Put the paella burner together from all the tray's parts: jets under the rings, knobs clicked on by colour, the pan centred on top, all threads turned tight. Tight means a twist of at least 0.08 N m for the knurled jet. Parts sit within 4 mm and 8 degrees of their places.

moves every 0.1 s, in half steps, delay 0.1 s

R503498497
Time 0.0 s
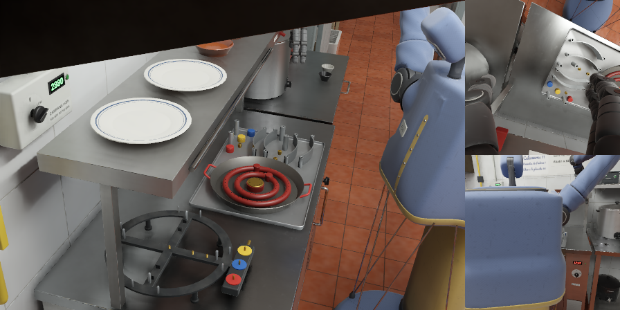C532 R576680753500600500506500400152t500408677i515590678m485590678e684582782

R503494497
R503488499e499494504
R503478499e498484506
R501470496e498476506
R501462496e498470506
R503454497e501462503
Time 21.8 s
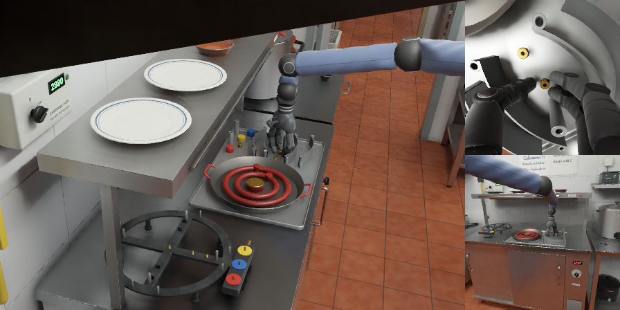C532 R564765698500600500446500584020t500478676i515521678m485521678e666649670

Rt500504500i500495500m500495500
hold
Rt500505500i500495500m500495500
Rt500504500i500495500m500495500
Rt500504500i500495500m500495500
Rt500504500i500495500m500495500
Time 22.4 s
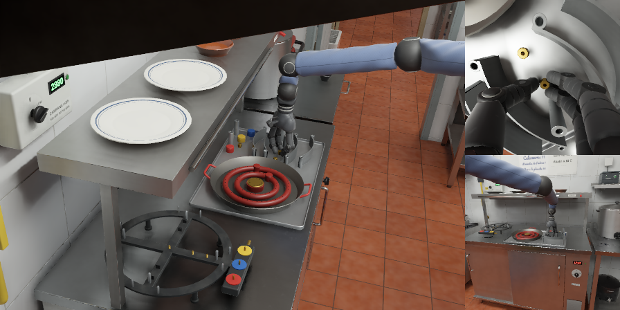C532 R564765698500600500446500584007t500484676i515514678m485514678e666649670

Rt500505500i500495500m500495500
Rt500501500i500499500m500499500
Rt500503499i500498499m500498499
Rt500504498i500497498m500497498
R501484496501502504500t500505498i500496498m500495498
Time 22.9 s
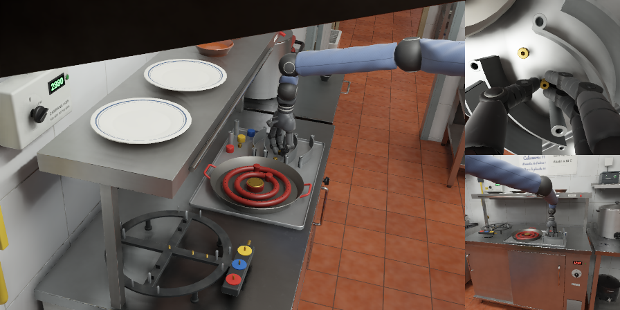C532 R564765698500600500446500584004t500486677i515512678m485512678e666649670

R498462493496506516500e532464524
R495446485496506524500i500497499
R493450472499504525500
R492462459502504524500
R489468455501504526500
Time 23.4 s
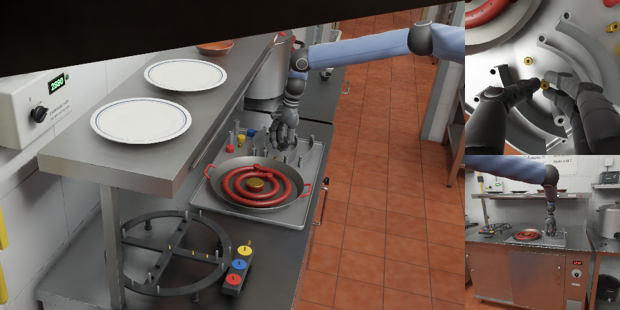C532 R562756692483599500450492586003t500486677i515511678m485511678e678633679

R481468440504502529500
R478468422507500534500
R474472401510500538500
R469476386513500539500
R466482379516500538500
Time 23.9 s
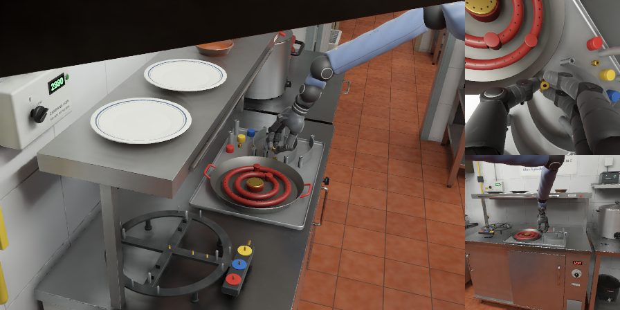C532 R555750671456589508456471585003t500486677i515511678m485511678e684613682

R462486376518500538500
R461490375519502537500
R460492377517502536500
R459494372517502536500
R459494372515504533500
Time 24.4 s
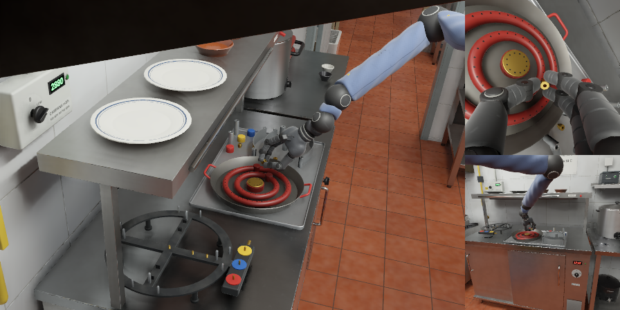C532 R543747640431569522471446579003t500486677i515511678m485511678e683631680

R459494372515506529500e481644463
R457492373513508524500e471644451
R454490370509510516500e459646436
R451490371505514508500e446636425
R451490373502514501500e438626413
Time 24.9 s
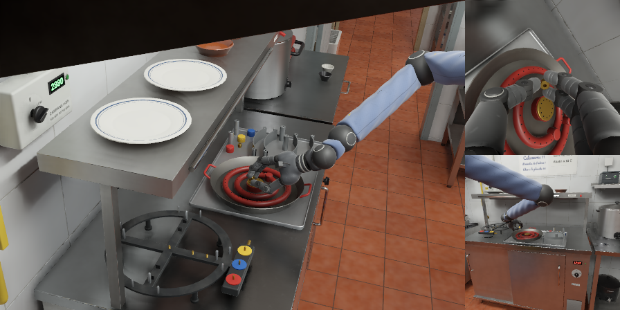C532 R531745607423555534487435575003t500486677i515511678m485511678e675668666

R451486378499514496500e437616405
R454486387497512490500e443612398
R460488400495510490500e457612395
R465490410493510489500e468610388
R466492417490508488500e475606382
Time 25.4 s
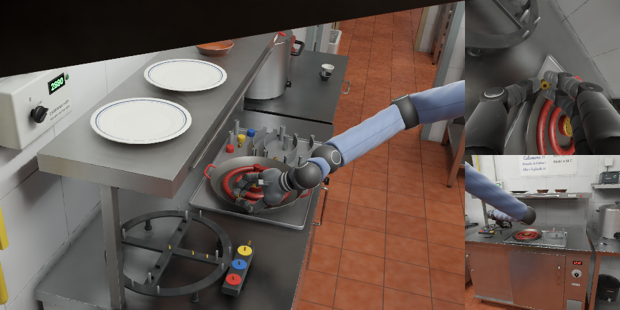C532 R519743579432562540490439579003t500486677i515511678m485511678e662698639

R467490426487506489500
R471492434487506489500
R471492434485506488500
R470492436483504487500
R470492438481502487500
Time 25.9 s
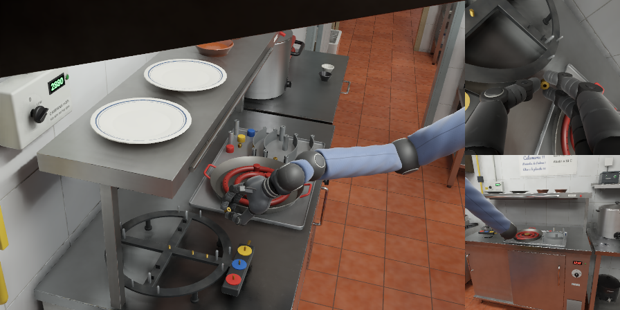C532 R511742561442575533487452587003t500486677i515511678m485511678e657721605

R471494440481502487500
R470496438480502486500
R468494435478504485500
R467496433476502483500
R466500430475502480500
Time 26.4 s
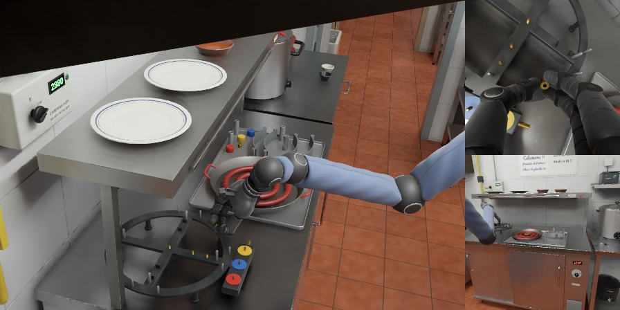C532 R502742544455587517483473595003t500486677i515511678m485511678e649729567

R469506427472502477500
R477512430474500471500
R489522443478498462500
R500524460488494457500
R504516476501492456500
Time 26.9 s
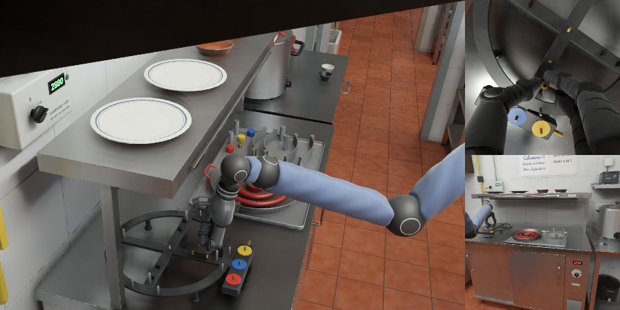C532 R497748528484599497478499597003t500486677i515511678m485511678e634719535

R503504491507492464500
R503494499505496481500
R504494499
Rt500505498i500498500
hold
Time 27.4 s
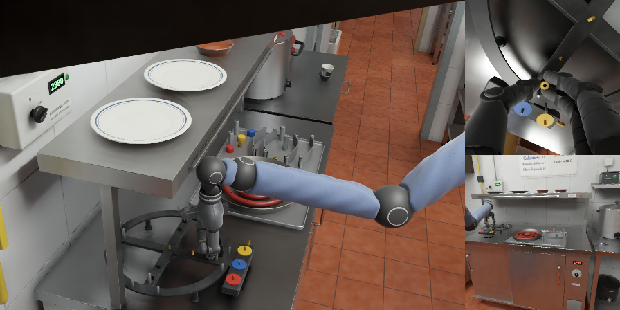C532 R498749527500600500474500597003t500486677i515511678m485511678e625711534

R500496500
R492496504501500498500
R490496505t500504499m500496499
R493500502
R501506498500500500500
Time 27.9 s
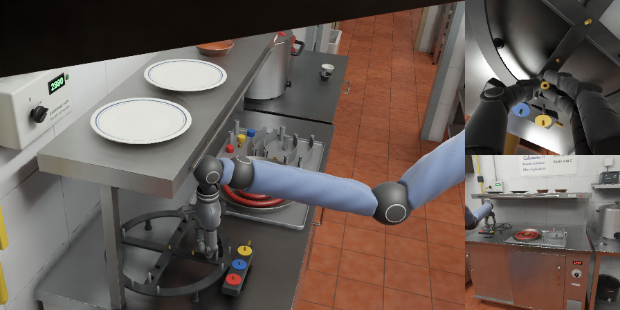C532 R496750528502600500474500597003t500486677i515511678m485512679e623709535

R503510497i500498499
R505510498
R503504499
hold
R503496499
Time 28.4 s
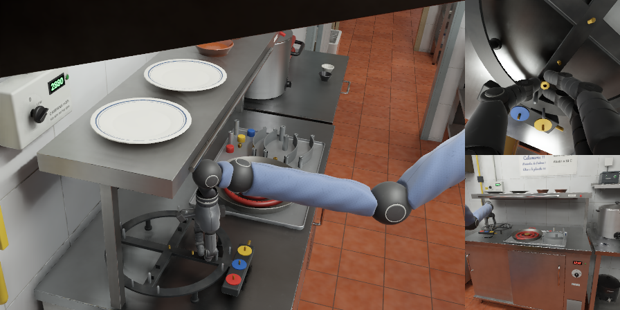C532 R496752528502600500474500597003t500486677i515511678m485511679e623709535

hold
Rt500502499i500499500m500498499
Rt500501500i500499500m500499500
Rt500499500i500501500m500501500
Rt500497500i500503500m500503500
Rt500496500i500505500m500504500
Rt500493500i500508500m500509500
Ri500509500m500510500
Ri500506500m500506500
Ri500503500
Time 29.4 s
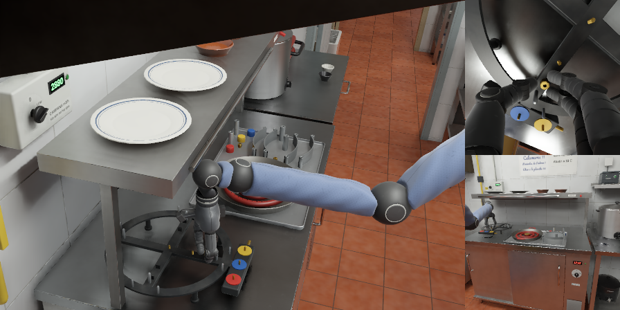C532 R496752528502600500474501597019t500478677i515520678m485521679e623709535

Rm500499500
R503488499m500499499
R503472499
R499466508502500501500
R495478532505500504500
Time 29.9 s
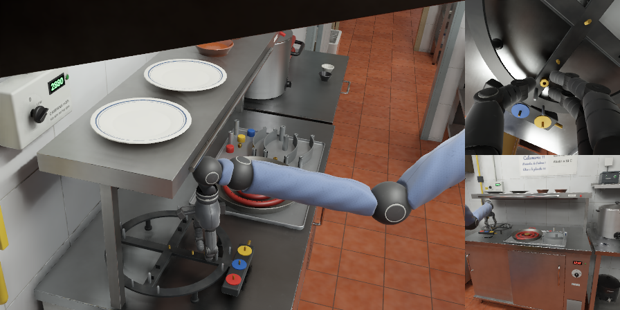C532 R496748529501600500474500597021t500478677i515521678m485521678e623709535

R490490539506478507500
R485496522503430503500e476474514
R484496496500394500500e465460498
R486496480498382499500t500500499e461456496
R489496477498378499500e462456499
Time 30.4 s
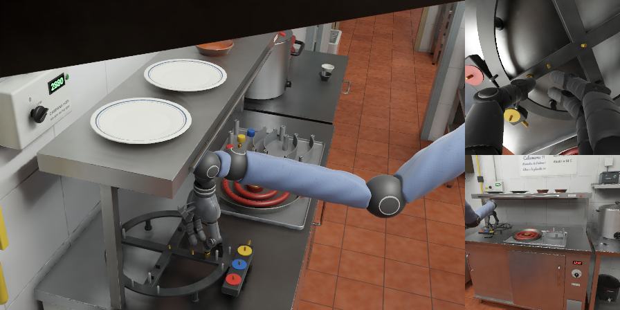C532 R492748533498600503427497569021t500478677i515522678m485521678e620706537

R496496477498380499500e463454503
R499494478497380501500e462452505
R504496476498380499500e462450505
R509496476498380499500e459448506
R515494478498378499500e459444506
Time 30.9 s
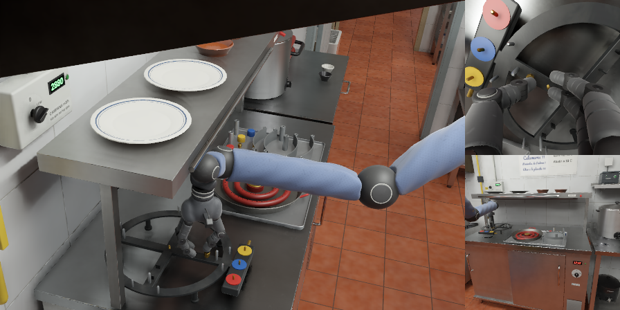C532 R491748527496600499411496455021t500478676i515522678m485521678e611694534

R518494481499386497500e469454504
R519494483501398498500t500499501e484474496
R521494489501408498500e497494490
R522492493500418500500e502502490
R521494495500426500500e506510496
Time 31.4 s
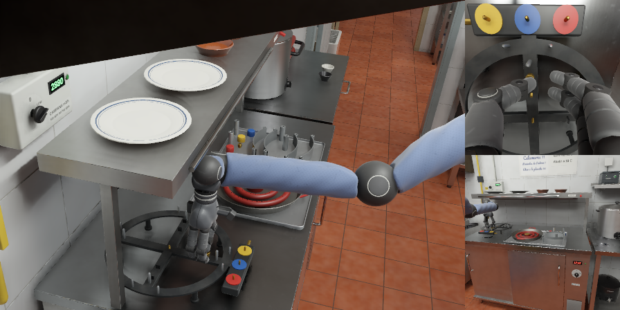C532 R495748523499600496482496402021t500478677i515522678m485521678e609690527

R520494499500432500500e513520500
R519494501501432498500e518526504
R518496504503432499500e517526511
R516496504500432500500e515524512
R516496504497430501500e515522512
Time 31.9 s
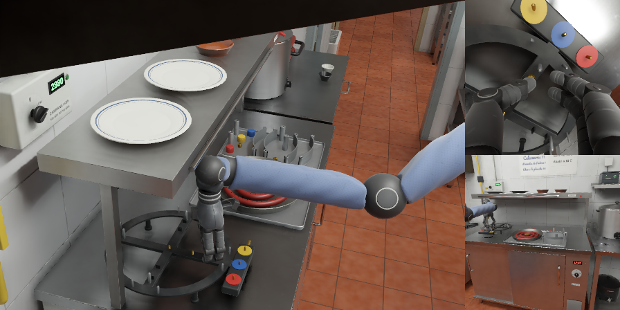C532 R498748524502600497543497410021t500477677i515522678m485521678e615697523

R512496502499450502500e508512514
R507496498e498502516
R503496497500494500500e494498517
hold
hold
